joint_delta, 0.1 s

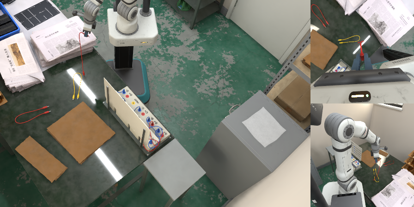R joints 48 -8 134 -14 46 61, 255 -277 410, -4 -22 -97, -99 17 0, 11. Torso joints 595. Base. Camera 1588 -176 1888, -47 16 -87, 13 99 10

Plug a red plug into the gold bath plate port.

R473493506502497496489 B502500479
